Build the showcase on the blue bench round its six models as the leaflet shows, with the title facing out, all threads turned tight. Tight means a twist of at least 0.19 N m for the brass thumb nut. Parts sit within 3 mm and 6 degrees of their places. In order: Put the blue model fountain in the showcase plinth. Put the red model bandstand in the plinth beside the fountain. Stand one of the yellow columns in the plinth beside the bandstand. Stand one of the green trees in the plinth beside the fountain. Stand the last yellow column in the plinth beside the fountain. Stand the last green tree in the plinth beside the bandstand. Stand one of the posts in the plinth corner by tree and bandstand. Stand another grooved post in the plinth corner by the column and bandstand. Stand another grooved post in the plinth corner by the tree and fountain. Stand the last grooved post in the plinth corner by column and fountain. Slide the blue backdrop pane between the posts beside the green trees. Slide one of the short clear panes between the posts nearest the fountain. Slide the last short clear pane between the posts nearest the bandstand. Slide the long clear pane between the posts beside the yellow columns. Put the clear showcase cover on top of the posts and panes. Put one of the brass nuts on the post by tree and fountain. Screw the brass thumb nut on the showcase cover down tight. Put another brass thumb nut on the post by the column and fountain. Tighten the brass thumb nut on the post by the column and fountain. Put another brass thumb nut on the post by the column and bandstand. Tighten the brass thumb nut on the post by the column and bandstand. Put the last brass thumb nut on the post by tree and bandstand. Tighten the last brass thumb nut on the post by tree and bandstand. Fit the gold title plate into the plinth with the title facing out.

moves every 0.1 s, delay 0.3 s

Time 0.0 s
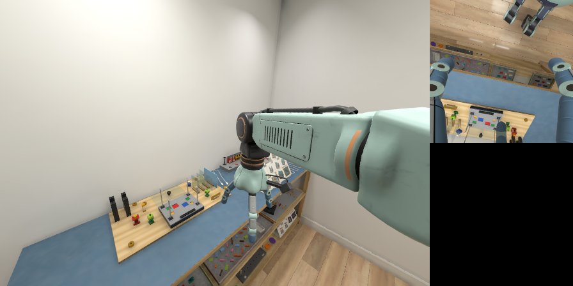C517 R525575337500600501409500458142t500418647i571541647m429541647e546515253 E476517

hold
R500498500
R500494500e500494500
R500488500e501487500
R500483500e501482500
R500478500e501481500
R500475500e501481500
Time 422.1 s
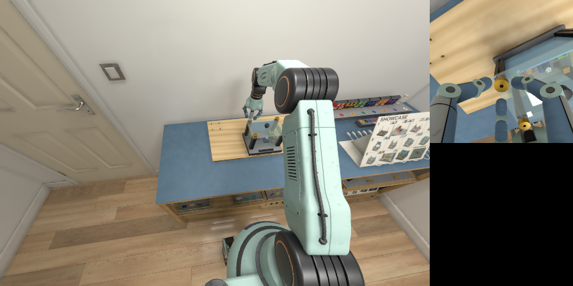C553 R553642408500600500566500425034t500475646i522513646m478513647e553546328 E493553

R531492493500472500500t500505498i493496497m507496497
R536496492500467500500t500500501i499499500m501499500
R539499492500465500500t500507497i490494495m510494495
R539500492500465500500t500514494i483490491m517490491
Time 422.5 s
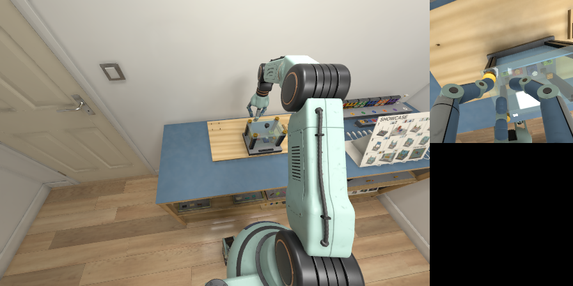C553 R562636406500600500585500447026t500479646i518511646m482511646e557542325 E493553

R539500491499465500500t500499501i502501502m498501502
R539500491499464500500m492504504
R539501492500464500500
R539501492500464500500i505503502
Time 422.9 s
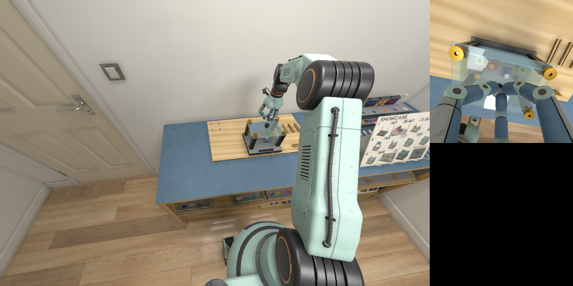C553 R580636402500600500600500497002t500489643i507504641m493504641e565541323 E493553

R539501491500464500500
R539502491500465500500
R539503491500464500500
R538507492500464500500
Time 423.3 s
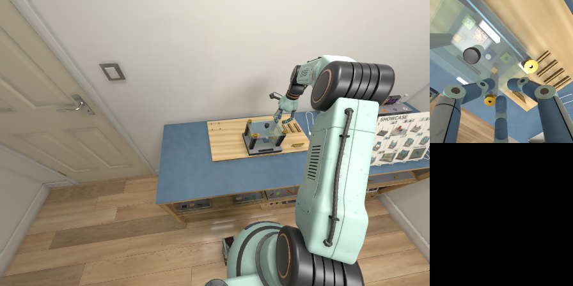C553 R597636398500600500587500549023t500480647i517510647m483509646e573541322 E493553

R538510492500465500500
R539516491500464500500
R539522492500465500500
R538533492500466499500
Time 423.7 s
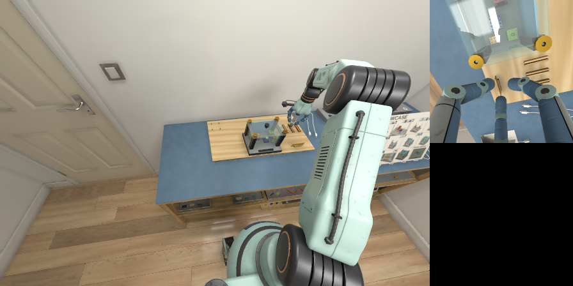C553 R614639395499600500549500587024t500480647i517510647m482509646e582544321 E493553

R533542492500469499500
R524546494500477500500
R515546496500485500500
R507536499500493499500
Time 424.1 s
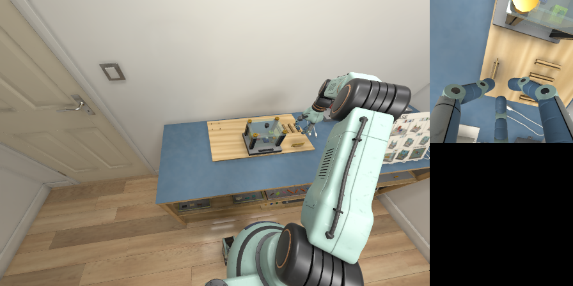C553 R630652391500600500501500600024t500480647i517510647m482509646e591554323 E493553

R502526499
R500514500501499500500
hold
hold
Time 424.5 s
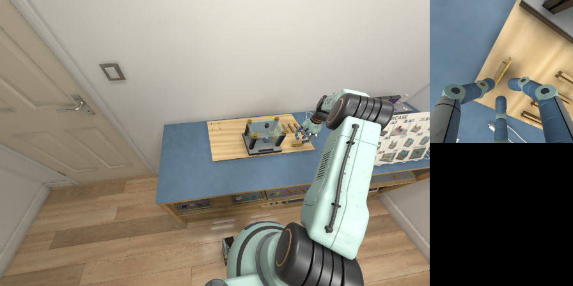C553 R634669390500600499487501599024t500480647i517510647m482509646e595564326 E493553

hold
R500507500
R500515499
R500517499
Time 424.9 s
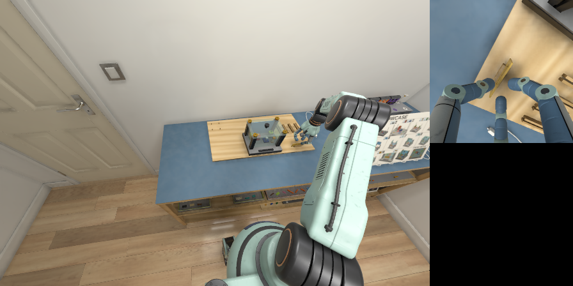C553 R634670390500600500487500599024t500480647i517510647m482509646e595564326 E493553

R500513500
R500507501
hold
hold
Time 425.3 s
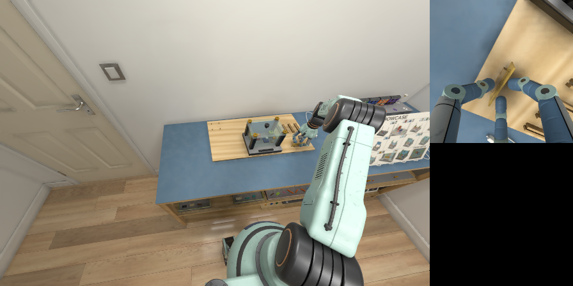C553 R634676390500600500487500599024t500480647i517510647m482509646e596568327 E493553

hold
Rt500506500i495497500m504498501
hold
Rt500506500i495497500m505498500
Rt500506499i494497499m506497499
Rt500506500i495497500m506497500
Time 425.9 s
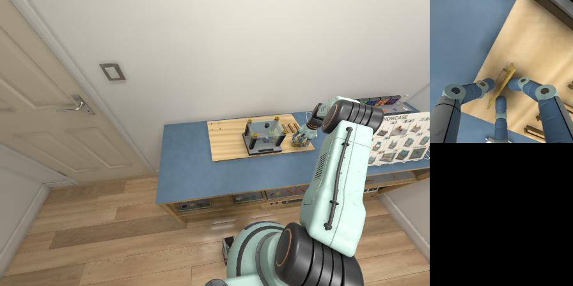C553 R634677390500600500487500599020t500483647i515509647m484509647e596569327 E493553

Rt500505500i495497500m505497500
Rt500499500i499500500m505497500
Rt500499499i500500499m506496499
Rt500503498i497498498m503498498
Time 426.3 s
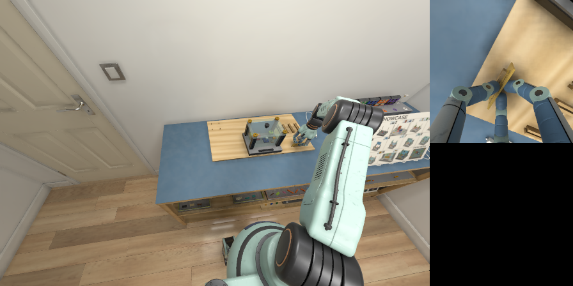C553 R634677390500600500487500599007t500489647i510506647m490506647e596569327 E493553

Rt500509497i492495496m506496496
Rt500513495i487492493m510493493
Rt500513494i486491492m513491491
hold
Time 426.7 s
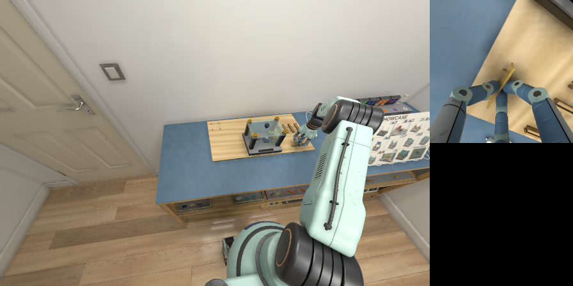C553 R634677390500600500487500599004t500489647i508505647m493505647e596569327 E493553

hold
R500487500i489491492
R499473500
R497460499
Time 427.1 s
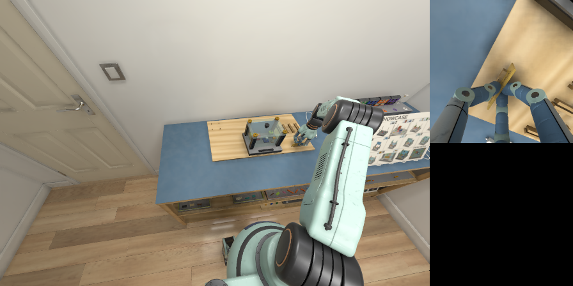C553 R634677390500600500487500599000t500491647i506505646m494505646e596569327 E493553

R494452497
R488447494502500500500
R480446492503500500500
R469452487505500501500
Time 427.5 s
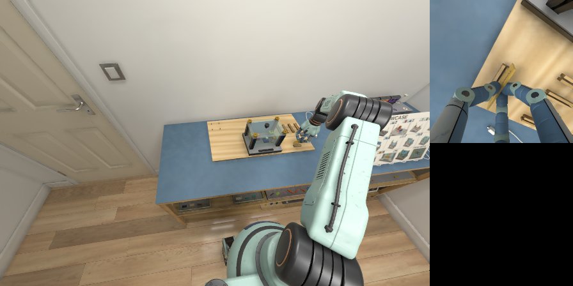C553 R633663390500600501487499599000t500491647i505505646m494505646e594557323 E493553

R459463483506500502500m512490491
R450474479508500502500
R447487478509500502500
R444498477509500502500m511491492
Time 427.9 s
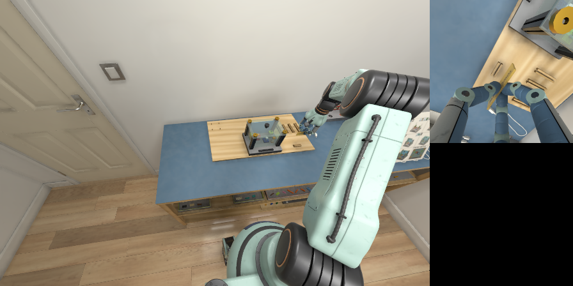C553 R623642385499600507487493599000t500491647i505505646m494505646e584535313 E493553

R445508476508500502500
R449520478508500502500
R456531481507500502500
R467541486505500502500
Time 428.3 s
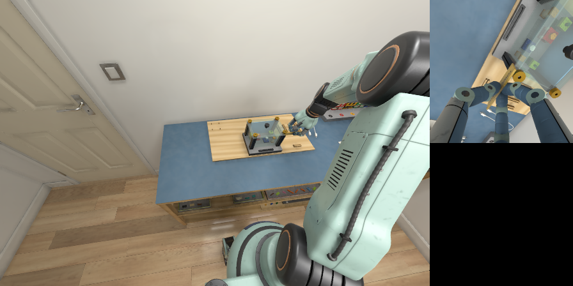C553 R599638376498598521487479597000t500491647i505505646m494505646e571521301 E493553

R478545491504500501500
R489541495
R496532498
R498520506
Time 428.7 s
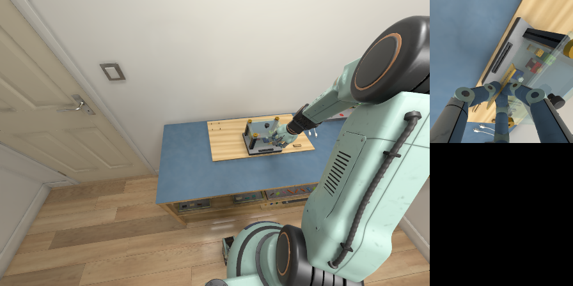C553 R582652369496595530488469594000t500491647i505505646m494505646e568523305 E493553

R498510512t499513493i489490492m510490492
R498505513
R499504510
R499502506
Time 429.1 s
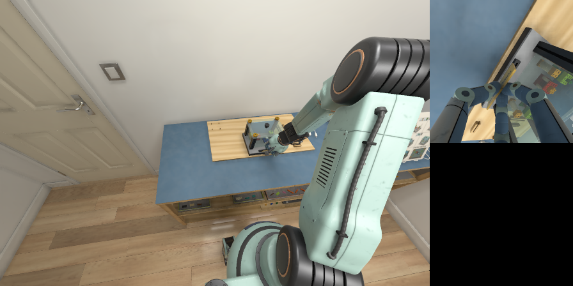C553 R580665370496595531488468594000t500491647i505505646m494505646e569529312 E493553

hold
hold
hold
R501501500500500499500
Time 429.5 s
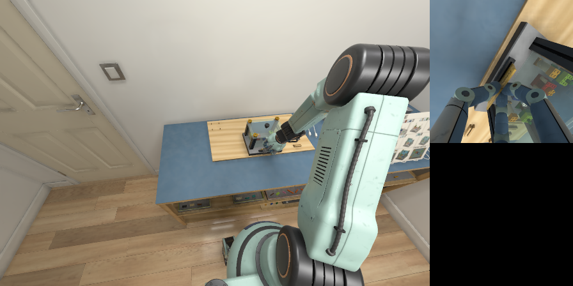C553 R579666373496595531488468594000t500491647i505505646m493504646e569531314 E493553

R501504500500499497500
R500505500500498496500
R500504501
R500503502
R501503503t499513493i490490492m510491493
